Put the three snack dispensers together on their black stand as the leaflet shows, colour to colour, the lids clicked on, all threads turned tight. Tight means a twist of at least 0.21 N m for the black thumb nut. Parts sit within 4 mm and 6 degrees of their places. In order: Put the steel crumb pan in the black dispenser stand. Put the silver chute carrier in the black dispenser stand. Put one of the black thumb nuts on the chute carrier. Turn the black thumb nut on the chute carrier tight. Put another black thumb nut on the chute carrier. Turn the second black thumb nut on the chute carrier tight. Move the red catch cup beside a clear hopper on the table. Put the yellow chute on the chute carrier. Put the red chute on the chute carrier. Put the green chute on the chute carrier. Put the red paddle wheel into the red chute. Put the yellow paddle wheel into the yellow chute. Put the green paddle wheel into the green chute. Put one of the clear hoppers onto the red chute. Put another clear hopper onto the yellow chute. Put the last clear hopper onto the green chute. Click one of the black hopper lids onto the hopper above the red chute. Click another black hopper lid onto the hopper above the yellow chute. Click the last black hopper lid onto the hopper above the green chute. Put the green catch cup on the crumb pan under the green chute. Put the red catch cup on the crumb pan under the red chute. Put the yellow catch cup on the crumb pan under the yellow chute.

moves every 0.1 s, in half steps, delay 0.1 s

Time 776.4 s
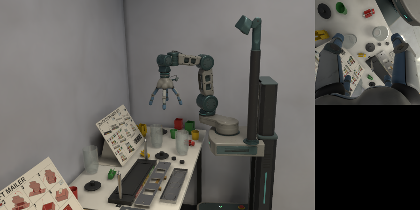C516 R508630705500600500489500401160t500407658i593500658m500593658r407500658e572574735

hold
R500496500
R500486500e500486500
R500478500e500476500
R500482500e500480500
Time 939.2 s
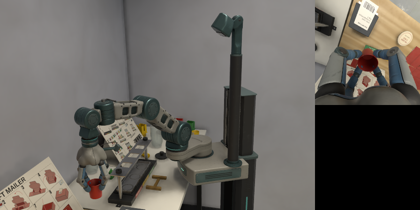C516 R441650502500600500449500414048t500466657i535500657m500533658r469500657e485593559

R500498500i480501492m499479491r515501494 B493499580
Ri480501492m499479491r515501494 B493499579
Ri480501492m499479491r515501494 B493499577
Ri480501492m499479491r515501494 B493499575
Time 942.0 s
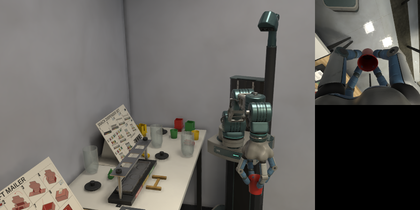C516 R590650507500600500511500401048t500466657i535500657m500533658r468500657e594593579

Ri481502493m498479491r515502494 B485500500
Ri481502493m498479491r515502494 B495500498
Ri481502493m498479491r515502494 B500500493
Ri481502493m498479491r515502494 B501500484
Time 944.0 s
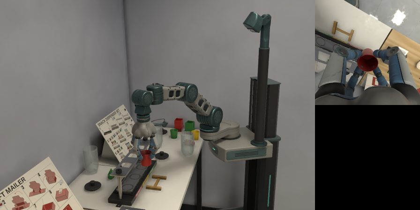C516 R478650572500600500441500420048t500466657i535500657m500533658r469500657e532593619

Ri481502493m498479491r516502494 B501500430
Ri481502493m498479491r515502494 B500500435
Ri481502493m498479491r516502494 B500500441
Ri481502493m498479491r516502494 B501500447
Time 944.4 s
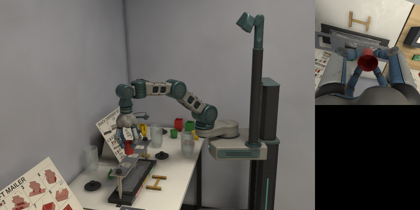C516 R458650604500600500425500434048t500466657i535500657m500533658r469500657e520593639

R500500498i481502493m498479491r516502494 B501500454
Ri482502493m497479491r516502494 B500500461
Ri482502493m497479491r516502494 B500500469
Ri482502493m497479491r516502494 B500500478
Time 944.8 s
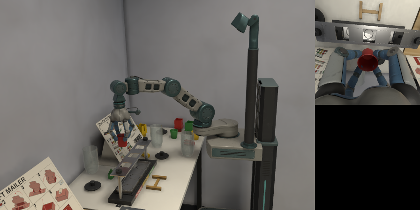C516 R448650625500600500417500445048t500466657i535500657m500533658r469500657e514593653

R501500498i482503493m497479491r516503494 B500500487
Ri482503493m497479491r516503494 B500500495
Ri482503493m497479491r516503494
Ri482503493m497479491r516503494
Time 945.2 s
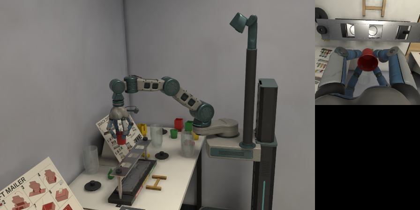C516 R446650631500600500415500448048t500466657i535500657m500533658r469500657e513593657

R500500500i482503493m497479491r516503494
Ri482503493m497479491r516503494
Ri482503494m497479491r516503494
Ri482503494m497479491r516503494
Ri482503494m497479491r516503494
Ri482503493m497479491r516503494
Ri481503493m497479491r516503494
Ri482503493m497479491r515503494
R501500502i482503493m497479491r516503494
R501498510i482503493m497479491r516503494
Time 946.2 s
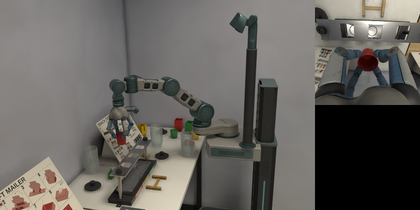C516 R446650631500600500415500448048t500466657i535500657m500533658r469500657e513593657

R502496525500502500500i482503493m497479491r516503494
R503492541500504500500i482503493m497479491r516503494e506484534
R506490559500504500500i482503493m497479491r516503494e509478549
R512490576500504500500i482503493m497479491r516503494e517470562
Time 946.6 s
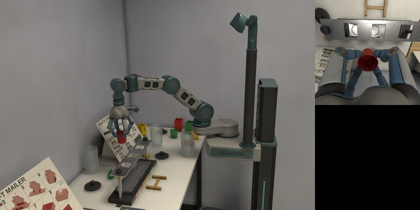C516 R446650635500600500414500449048t500466657i535500657m500533658r469500657e514591661

R518490591500506500500i482503493m497479491r516503494e526466574
R528492602500508500500i482503493m497479491r516503494e535464583
R540492613500508500500i482503494m497479491r516503494e546462590
R553494620499508498500i482503494m497479491r516503494e556462596
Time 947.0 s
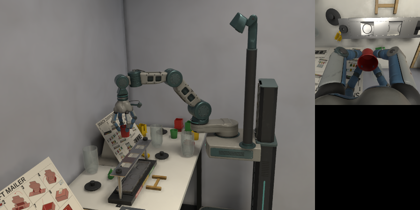C516 R451648657499600500412499453048t500466657i535500657m500533658r469500657e522582681

R567498624499510498500i482503493m497479491r516503494e567464598
R579502624499510498500i482503493m497479491r516503494e579468597
R591504622499510498500i482503493m497479491r516503494e590472593
R600508615499510498500i482503493m497479491r516503494e597474587
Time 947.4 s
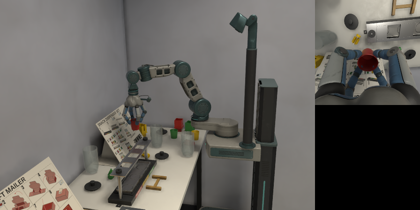C516 R466648684499600500409499460048t500466657i535500657m500533658r469500657e539574702

R607514607499510498500i482503494m497479491r516503494e602480577
R610516595499508498500i482503494m497479491r516503494e603484568
R608518581501508497500i482503494m497479491r516503494e600490558
R602518568501508497500i482503493m497479491r516503494e592492546
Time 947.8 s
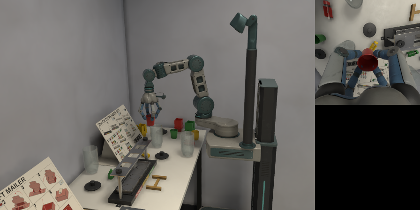C516 R489651706499600500406499466048t500466657i535500657m500533658r469500657e562570717

R592518557499506498500i482503493m497479491r516503494e583496537
R579518544499504498500i482503493m497479491r516503494e572498528
R563516533499504498500i482503493m497479491r516503494e557500520
R545510522i482503494m497479491r516503494e540500513
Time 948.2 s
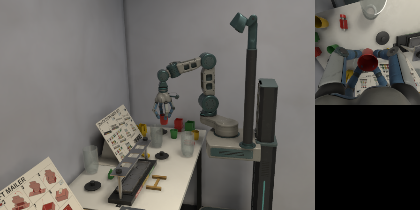C516 R506655717499600500405499470048t500466657i535500657m500533658r469500657e576570723

R527506512499502498500i482503494m497479491r516503494
Ri482503494m497479491r516503494
Ri482503493m497479491r516503494
Ri482503493m497479491r516503494
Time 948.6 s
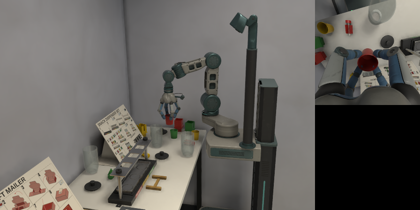C516 R513656720500600500404500471048t500466657i535500657m500533658r469500657e582570725

Ri482503493m497479491r516503494
R500502500i482503494m497479491r516503494
R500518500i482503494m497479491r516503494
R500540500i482503494m497479491r516503494
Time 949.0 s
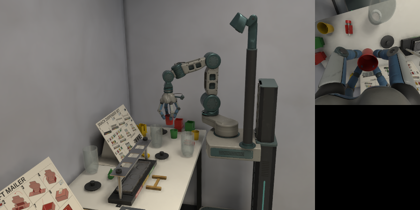C516 R513657720500600500404500471048t500466657i535500657m500533658r469500657e582570725

R501560502i482503493m497479491r516503494
R500572500i482503493m497479491r516503494
R500578500i482503493m497479491r515503494
R500578500i482503494m497479491r516503494
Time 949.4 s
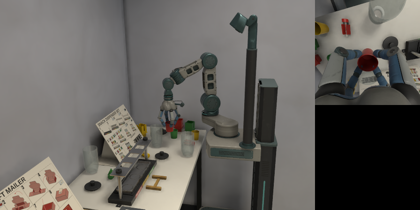C516 R513671720500600500404500471048t500466657i535500657m500533658r469500657e576570724

R500578500i482503494m497479491r516503494
R500578500i482503494m497479491r516503494
R500576500i482503493m497479491r516503494
R502572499i482503493m497479491r515503494
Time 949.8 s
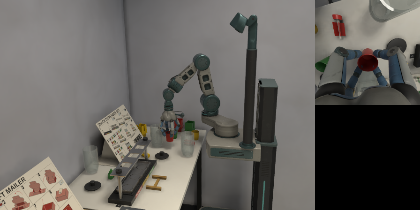C516 R513690720501600500404500471048t500466657i535500657m500533658r469500657e562572723

R502558499i482503493m497479491r515503494
R500540500i482503494m497479491r516503494
R500526500i482503494m497479491r516503494
R500518500i482503494m497479491r516503494
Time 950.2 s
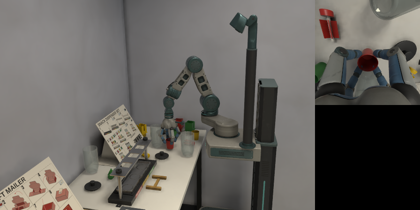C516 R513699720500600500404500471048t500466657i535500657m500533658r469500657e554574723

R500510500i482503493m497479491r515503494
Ri482503493m497479491r515503494
Ri482503493m497479491r516503494
Ri482503494m497479491r516503494
Rt500511496i486503496m498483494r513503496
Rt500504499i495501499m499493498r505501499
Rt500499500i501500500m500501500r499500500
Rt500497500i503500500m500503500r497500500
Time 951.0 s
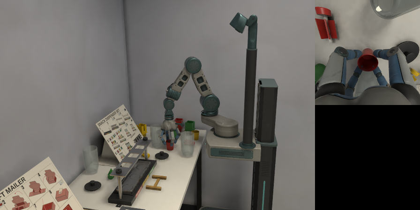C516 R513701720500600500404500471049t500465657i536500658m500533658r468500657e552575722

Rt500495500i505500500m500505500r495500500
Rt500488499i512500499m500513499r486500499
Rt500491500i508500499m500511499r488500500
Rm500507499
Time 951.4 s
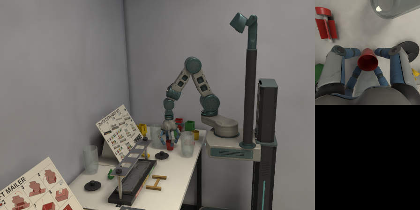C516 R513701720500600500404500471070t500455657i545500657m500544658r457500657e552575722

Ri501500500m500502500
R500496500r499500500
R500490500
R500484500
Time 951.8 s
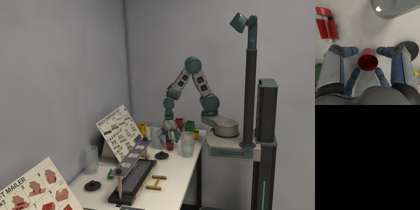C516 R513700720500600500404500471073t500454657i546500657m500546658r454500657e553575722

R500478500
R500472500
R500470500
R500480500
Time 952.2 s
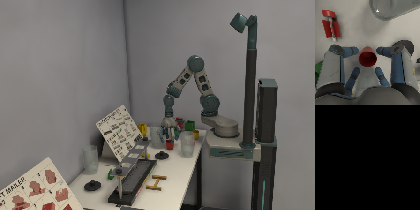C516 R513695720500600500404500471073t500454657i546500657m500546658r454500657e558573723

hold
hold
R500486500
R500466500
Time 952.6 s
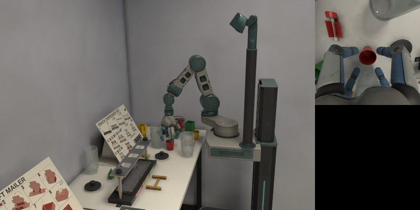C516 R513694720500600500404500471073t500454657i546500657m500546658r454500657e559573723

R500446500
R500432500
R499424503
R494422508499504498500
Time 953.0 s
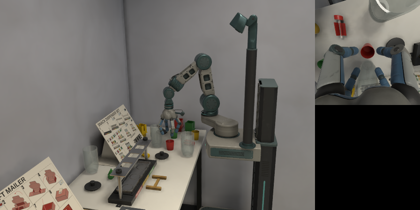C516 R513681720500600500404499471073t500454657i546500657m500546658r454500657e568571723

R482430523497510499500
R470442539497516499500
R456458560495524497500
R444472574491530497500e452508528
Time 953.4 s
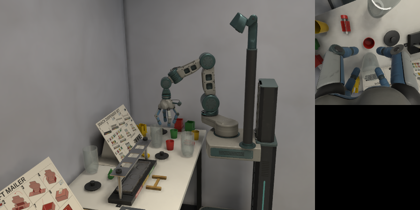C516 R508667726500600498402499480073t500454657i546500657m500546658r454500657e574570724

R438486583491532499500
R437496587492534501500
R437504585492534501500
R437510585492534501500
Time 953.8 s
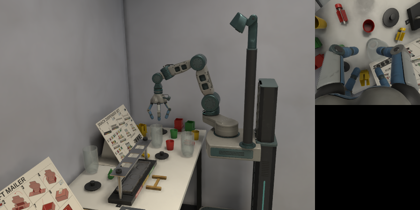C516 R495664743500600491400500504073t500454657i546500657m500546658r454500657e562573731

R437516585490534503500
R438520583491534505500
R438524583493534504500
R440528582493534504500
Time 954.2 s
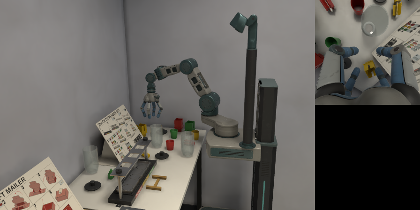C516 R481667761496599484404501529073t500454657i546500657m500546658r454500657e547580742

R441536578494532506500
R442540575494530506500
R451544564494526506500
R459546551495522506500
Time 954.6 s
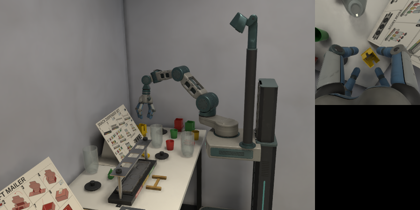C516 R468676779489597480415501552073t500454657i546500657m500546658r454500657e533598756

R472540532499514504500
R484530516499508503500
R493516504
R496506501
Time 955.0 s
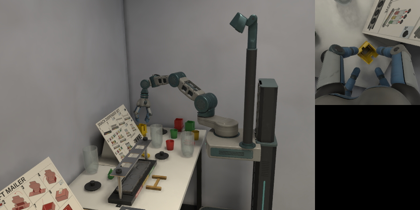C516 R464683784487597480419501558073t500454657i546500657m500546658r454500657e529605760

hold
hold
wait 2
Rt500501500i508500501m500499500r501500500
hold
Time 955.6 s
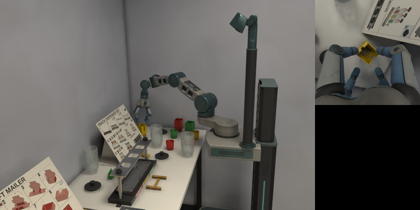C516 R464683784486597480419500558073t500454657i546500657m500546658r454500657e529605760

Ri508500501
Ri507500500
Ri506500500
Ri506500499
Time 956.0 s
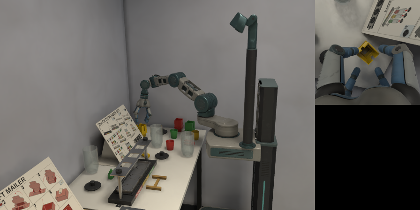C516 R464683784486597480419500558072t500455657i556500658m500545658r455500657e529605760

Ri505500499
hold
hold
R500486500
